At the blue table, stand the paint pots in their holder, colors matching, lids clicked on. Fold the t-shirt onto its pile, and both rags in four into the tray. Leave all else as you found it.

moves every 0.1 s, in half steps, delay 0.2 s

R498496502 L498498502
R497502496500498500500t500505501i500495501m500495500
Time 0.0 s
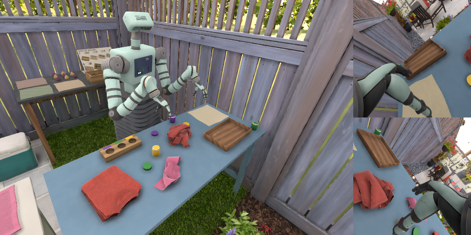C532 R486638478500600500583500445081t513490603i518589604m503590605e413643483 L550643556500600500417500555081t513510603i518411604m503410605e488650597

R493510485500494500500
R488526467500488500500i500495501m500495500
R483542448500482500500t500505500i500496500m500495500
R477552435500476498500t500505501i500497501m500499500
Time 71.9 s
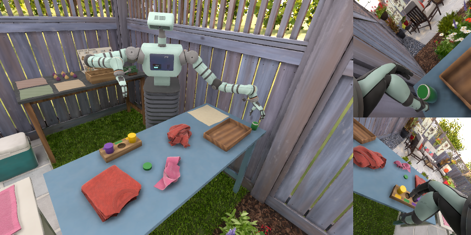C532 R420624514500600500538500408044t512511604i518567605m504568605e347589574 L657667527499600500429499571070t513502605i518419605m504419605e590631595

L500518498
L498508500
L498500500
hold
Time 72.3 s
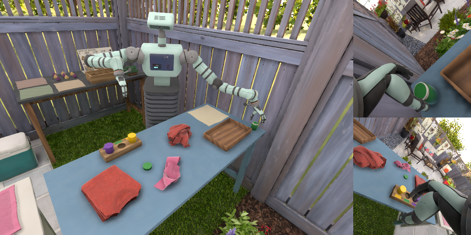C532 R419624514500600500538500408044t512511604i518567605m504568605e347589574 L660675526500600500429500570070t513502605i518419605m504419605e590630593

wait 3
L498494502
L496494503
hold
hold
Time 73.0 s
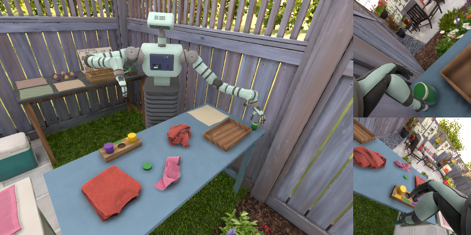C532 R419624514500600500538500408044t512511604i518567605m504568605e347589574 L659675526500600500429500570070t513502605i518419605m504419605e590630593

hold
L498498502
L499502504
L499510504
L499514504
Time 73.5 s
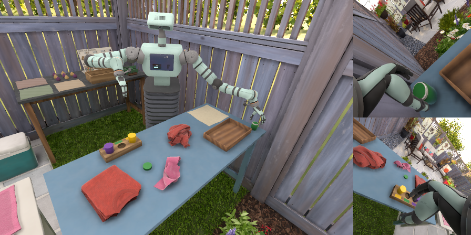C532 R419624514500600500538500408044t512511604i518567605m504568605e347589574 L659675526500600500429500570070t513502605i518419605m504419605e590630593

L499516504
L499518504
L500518502
L500516502
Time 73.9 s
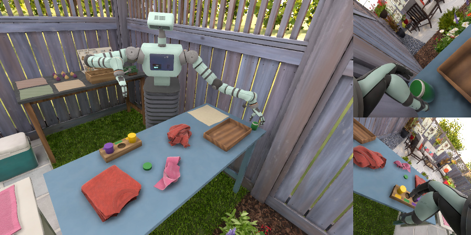C532 R419624514500600500538500408044t512511604i518567605m504568605e347589574 L659679527500600500429500570070t513502605i518419605m504419605e590630593

L498510500
L498504500
L498500502
hold
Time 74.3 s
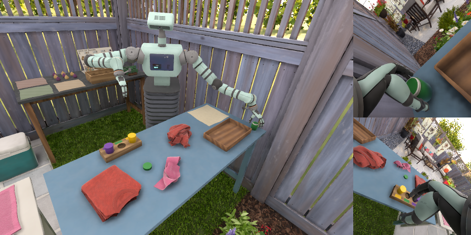C532 R419624514500600500538500408044t512511604i518567605m504568605e347589574 L659683527500600500429500571070t513502605i518419605m504419605e589630592

hold
Lt500499499i500504500m500503500
Lt500497499i500507500m500505500
Lt500496500m500505500
Lt500494500i500507500m500505500
Lt500494500i500506500m500505500
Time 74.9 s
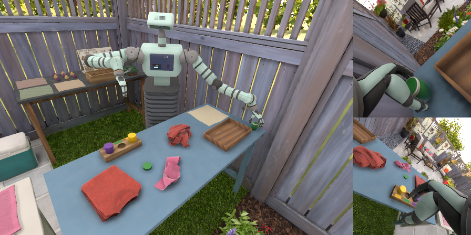C532 R419624514500600500538500408044t512511604i518567605m504568605e347589574 L659683527500600500429500570066t513500604i518423605m504421605e589630592

Li500506500m500505500
Lt500495500i500506500m500505500
Lt500495500i500505500m500505500
Lt500495500i500505500m500505500
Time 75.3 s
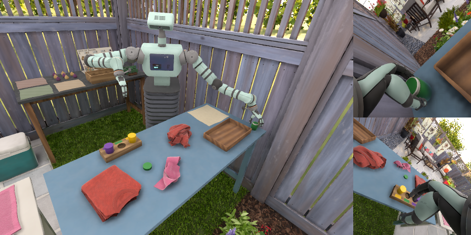C532 R419624514500600500538500408044t512511604i518567605m504568605e347589574 L659683527500600500429500570053t513494604i518430605m504428605e589630592

Lt500495500i500505500m500505500
Lt499500500i500499500m500505500
Li500499500m500502500
Lt500493500i500504500
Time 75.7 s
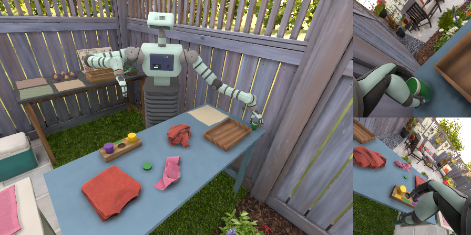C532 R419624514500600500538500408044t512511604i518567605m504568605e347589574 L659683527500600500429500570044t513491604i518435605m504433605e589630592

Lt501486499i500509499m500503499
Lt502481498i500511499m500504499
Lm500505498
Lt501482497i499511498m500507498
Li499512498
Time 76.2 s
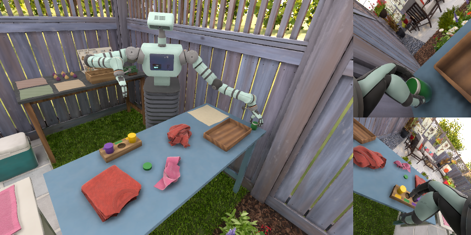C532 R419624514500600500538500408044t512511604i518567605m504568605e347589574 L659683527500600500429500570042t513489605i518436605m504434605e589630592

Lm500507499
hold
L498488502
L498476502
L496456503
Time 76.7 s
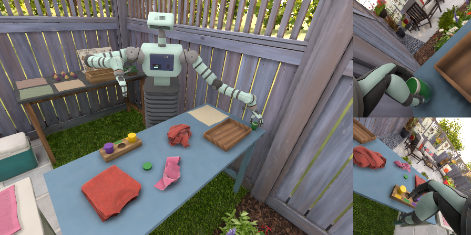C532 R419624514500600500538500408044t512511604i518567605m504568605e347589574 L659683527500600500429500570041t513489605i518436605m503434605e589630592

L495440505
L492434503
L488432502
L472436501500502500500
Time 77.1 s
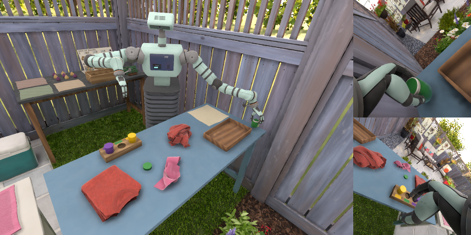C532 R420624514499600500538500408044t512511604i518567605m504568605e347589574 L659675527500600500429500570041t513489605i518436605m503434605e590631594

L453442498500506500500
L434458493500510500500
L417472492500512502500e469536509
L409480489500512502500e465536508
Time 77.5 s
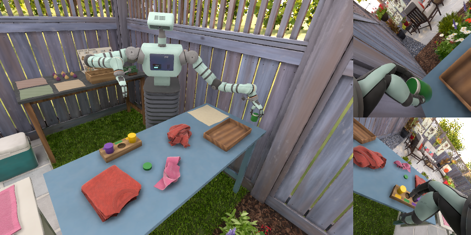C532 R420624514499600500538500408044t512511604i518567605m504568605e347589574 L653662527500600500430500572041t513489605i518436605m503434605e589633597

L407486489500514502500e465534508
L407488487498514502500
L407490487498514502500
L407488489500514500500
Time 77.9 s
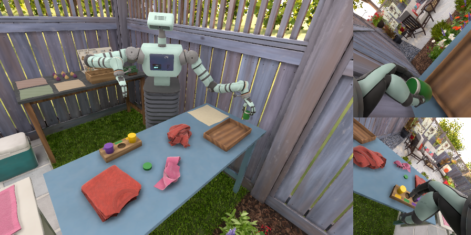C532 R419624514499600500538500408044t512511604i518567605m504568605e347589574 L635658525500600500437500578041t513489605i518436605m503434605e582640600

L405488490500514500500
L407488487500514502500
L407488487500514502500
L407490487500512502500
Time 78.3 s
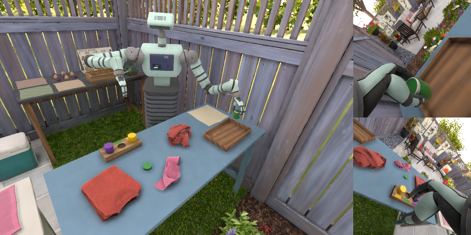C532 R419624514499600500538500408044t512511604i518567605m504568605e347589574 L614656522501600499445501584041t513489605i518436605m503434605e575646601

L407492487500512502500
L407494487500512502500
L407494487500510502500
L407496489500508502500
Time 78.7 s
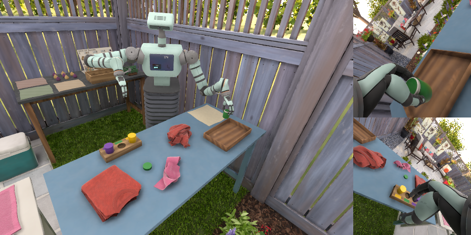C532 R419624514500600500538500408044t512511604i518567605m504568605e347589574 L594654519501600500453501588041t513489605i518436605m503434605e567650600

L407496489500508500500
L409496489500510500500
L411496489500510502500
L411496489500508502500e476502488
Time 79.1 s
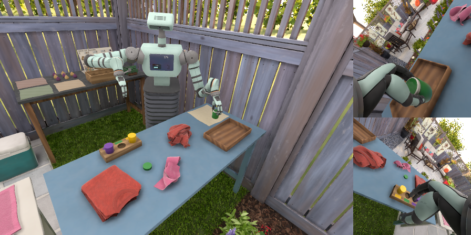C532 R419624514500600500538500408044t512511604i518567605m504568605e347589574 L574654517501600500459500591041t513489605i518436605m503434605e558653597

L409496489500508500500e488498490
L409498489500508500500e496496487
L411498489500508502500e490498479
L411498489500508502500e492496475
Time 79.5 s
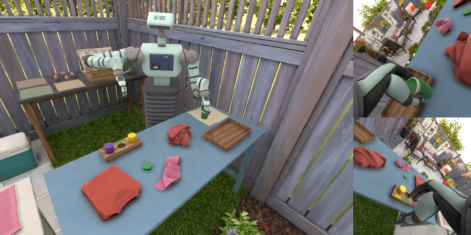C532 R419624514500600500538500408044t512511604i518567605m504568605e347589574 L554654514501600500465500594041t513489605i518436605m503434605e552654595

L411496489500510502500e487494474
L411496489498510502500e489490469
L411496491500508502500e484492466
L413496490500508502500e483488462
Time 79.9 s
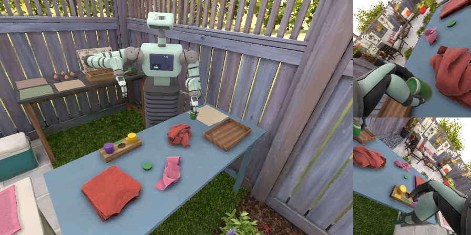C532 R419624514500600500538500408044t512511604i518567605m504568605e347589574 L534654511501600500471500596041t513489605i518436605m503434605e549653589

L419496491500508502500e493484461
L442496494500506500500e505484467
L467498495e500490478
L484496499498502502500
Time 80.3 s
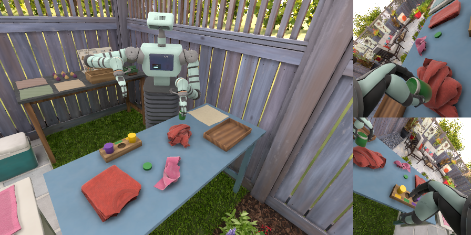C532 R419624514500600500538500408044t512511604i518567605m504568605e347589574 L514654508500600500477500597041t513489605i518436605m503434605e546650582

L496496503
hold
hold
hold
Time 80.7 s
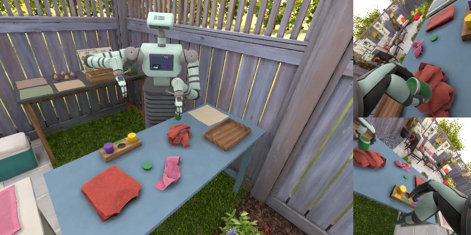C532 R419624514500600500538500408044t512511604i518567605m504568605e347589574 L509654508500600499478501598041t513489605i518436605m503434605e546649579

hold
L504498501
L507498503
hold
hold
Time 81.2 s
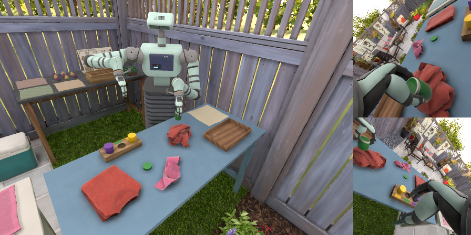C532 R419624514500600500538500408044t512511604i518567605m504568605e347589574 L510654508500600499479501598041t513489605i518436605m503434605e546649579

hold
B501498500
B505494500
B511487500
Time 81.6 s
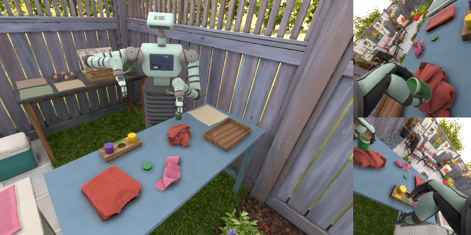C532 R419624514500600500538500408044t512511604i518567605m504568605e347589574 L510654508500600499479501598041t513489605i518436605m503434605e547649579

B517479499
B523472499
B528467500
B532461500
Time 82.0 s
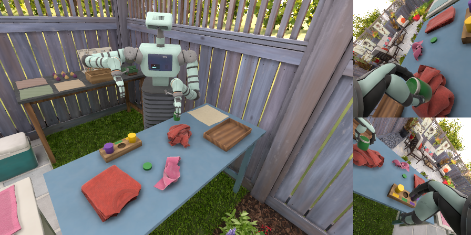C532 R415624510499600500538500408044t512511604i518567605m504568605e342589569 L506654504499600499479501598041t513489605i518436605m503434605e541649574

B535457499
B538453499
B541450499
B543448499
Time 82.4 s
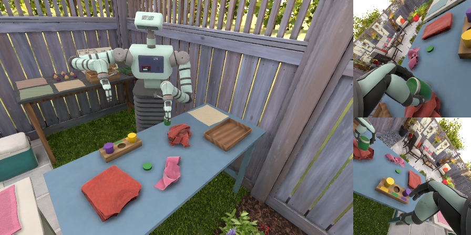C532 R398624495500600500538500408044t512511604i518567605m504568605e326589555 L489654489500600499479501598041t513489605i518436605m503434605e525649560

B544447499
B543447499
B542448499
L503496506500500500500 B541450499
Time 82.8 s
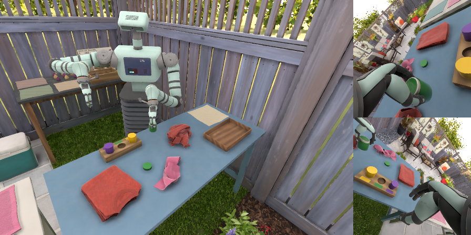C532 R375624475500600500538500407044t512511604i518567605m504568605e304589536 L466654469500600499479501598041t513489605i518436605m503434605e503649540

B539453499
B536457500
B532461500
B527467499
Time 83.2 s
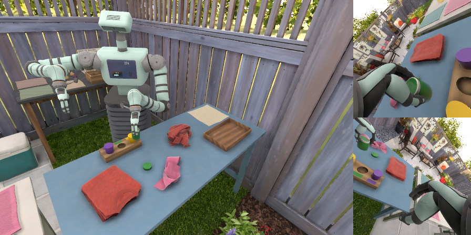C532 R353624457500600500538500407044t512511604i518567605m504568605e282589518 L444654450500600500479500598041t513489605i518436605m503434605e482649521

B522473499
B517480500
L505494505 B511486500
B505493500
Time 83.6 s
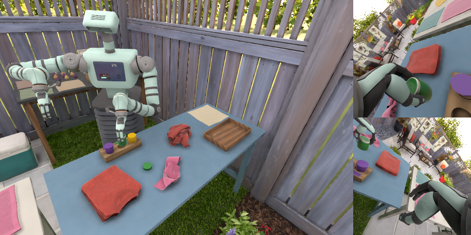C532 R339625444500600500538500407044t512511604i518567605m504568605e268588505 L430654437500600500479500598041t513489605i518436605m503434605e467649508

hold
hold
Lt500483497m502506498
hold
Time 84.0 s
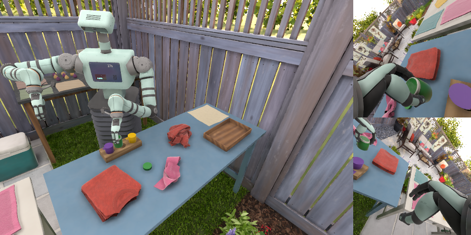C532 R335624441500600500538500407044t512511604i518567605m504568605e264588501 L426654434500600500479500598041t513489605i518436605m503434605e464649505

hold
L497498509
L498500523
L495504541
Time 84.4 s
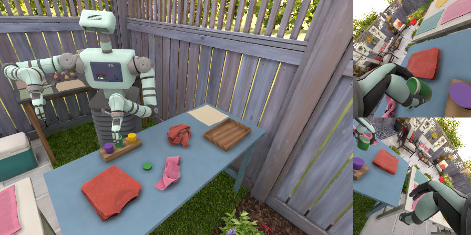C532 R336624441500600500538500407044t512511604i518567605m504568605e264589502 L426654434500600500479500598041t512489604i518436605m505434605e464649505

L491506556e502514534
L490506562e502516538
L490510562e497516543
L489518557502500500500e501514542
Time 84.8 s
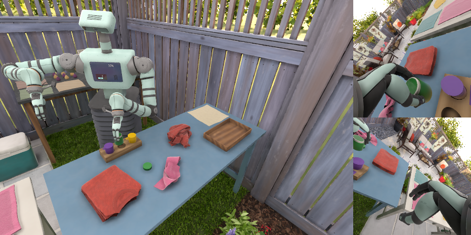C532 R336624441500600500538500407044t512511604i518567605m504568605e264589502 L425655442500600499479501598042t512489604i518436605m505434605e463652511

L493526544t502482497m500506499e512508534
L498536525e524502520
L502540510e530498509
L502540502e529494503
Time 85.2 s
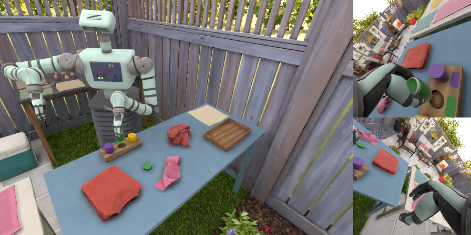C532 R335624441500600500538500407044t512511604i518567605m504568605e264589502 L423660453500600500479500598041t512489604i518436605m505434605e465655520

L502536502e525494502
L500526502e516496501
L500514502e508498501
L500504502e504498499
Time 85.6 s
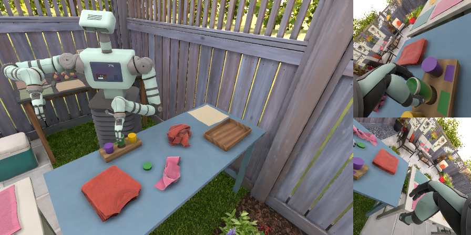C532 R336624441500600500538500407044t512511604i518567605m504568605e264589502 L423669454501600500479500598041t512489604i518436605m504434605e471654521

L502500502
Lt503482498i498512498
hold
hold
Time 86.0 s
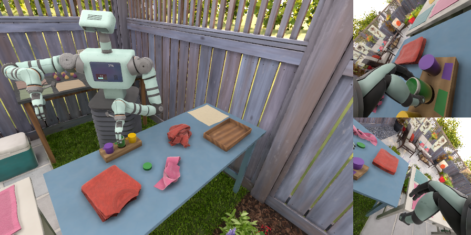C532 R336624441500600500538500407044t512511604i518567605m504568605e264589502 L422672454500600500479500598041t512489604i518436605m504434605e472654521

L501498504
L501502504500498502500
L501506504t500482497m500506499
L503510504
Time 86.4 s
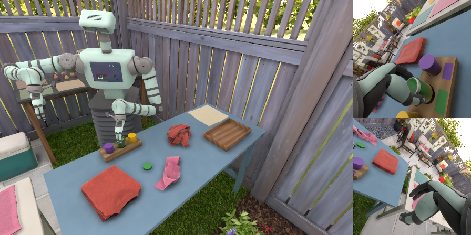C532 R336624441500600500538500407044t512511604i518567605m504568605e264589502 L422672454500600500479500598041t514489605i516436605m504434605e472654522

L502512502
L500512502
L500512502
L502512502
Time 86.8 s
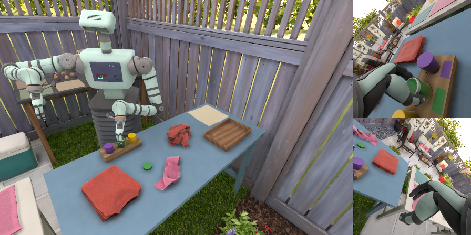C532 R336624441500600500538500407044t512511604i518567605m504568605e264589502 L422674455500600500479500598041t514489605i516436605m504434605e473654522

L502508502t499483497i501512498
L502504502
hold
hold
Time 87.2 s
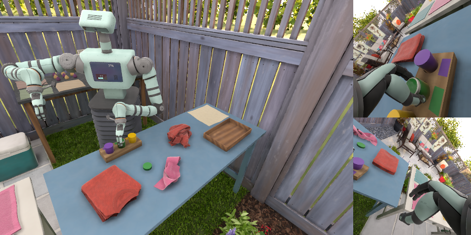C532 R336624441500600500538500407044t512511604i518567605m504568605e264589502 L422677455500600500479500598041t514489605i517436606m504434605e474653523

L500498502t500487498i499509498m500504499
Lt500495500i500503500m500502500
Lt501500500i500499500m500499500
Lt500501500i500498500m500498500
Lt500501500i500498500m500498500
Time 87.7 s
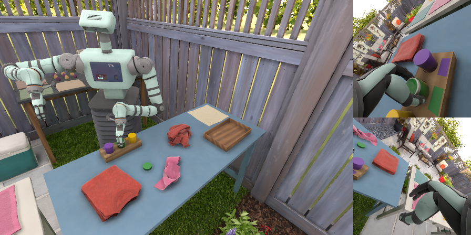C532 R336624441500600500538500407044t512511604i518567605m504568605e264589502 L422678455500600500479500598044t513491605i518435606m504434606e474653523

Lt500502500i500497500m500497500
Lt500505500i500493500m500495500
Lt500508500i500490500m500491500
Lt500505500
Lm499496500
hold
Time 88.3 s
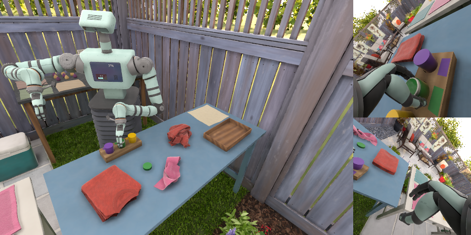C532 R336624441500600500538500407044t512511604i518567605m504568605e264589502 L422678455500600500479500598055t513496605i518428606m504428606e474653523

hold
L502488502t500504500i500495500m500495500
L502478502
L500464502e491500493
